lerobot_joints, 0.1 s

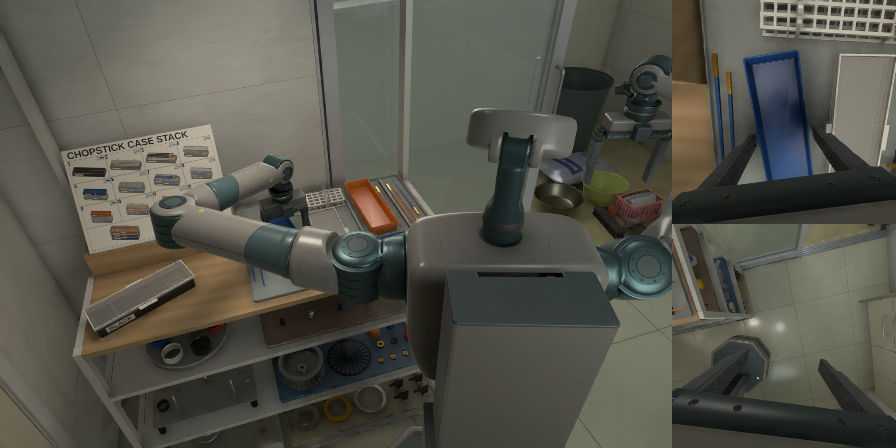R joints 133 65 -112 117 -66 98 -130, 469 -378 278, 0 0 -100, 0 -100 0, 128. L joints 93 75 -101 110 -92 82 65, 506 484 39, 0 0 -100, 50 -86 0, 103. Torso joints 649. Base. Camera -570 186 951, 78 11 -61, 8 -99 -7
{"right_j1.pos": 133.0, "right_j2.pos": 64.9, "right_j3.pos": -111.6, "right_j4.pos": 117.1, "right_j5.pos": -66.5, "right_j6.pos": 98.0, "right_j7.pos": -129.6, "right_grip.pos": 100, "left_j1.pos": 92.8, "left_j2.pos": 75.3, "left_j3.pos": -100.6, "left_j4.pos": 110.1, "left_j5.pos": -92.4, "left_j6.pos": 82.3, "left_j7.pos": 65.1, "left_grip.pos": 80, "t1.pos": 649.2, "forward.pos": 0.0, "left.pos": 0.0, "turn_left.pos": 0.0}

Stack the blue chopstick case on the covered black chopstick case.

{"right_j1.pos": 133.0, "right_j2.pos": 65.0, "right_j3.pos": -111.6, "right_j4.pos": 117.1, "right_j5.pos": -66.5, "right_j6.pos": 98.0, "right_j7.pos": -129.6, "right_grip.pos": 100, "left_j1.pos": 92.4, "left_j2.pos": 75.3, "left_j3.pos": -100.7, "left_j4.pos": 110.1, "left_j5.pos": -92.7, "left_j6.pos": 81.9, "left_j7.pos": 65.1, "left_grip.pos": 80, "t1.pos": 649.2, "forward.pos": -0.1, "left.pos": 0.1, "turn_left.pos": 0.0}
